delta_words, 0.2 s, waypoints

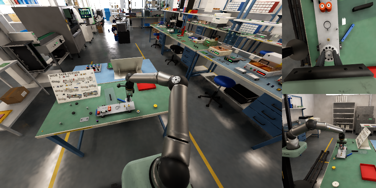R -120 635 596, -17 98 -4, -22 0 98, 26. Base. Camera 1566, 0 70 72, 100 0 0

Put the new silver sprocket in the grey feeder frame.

R left 2 down 39 near 1 tipaway 0 close 26 B500500500
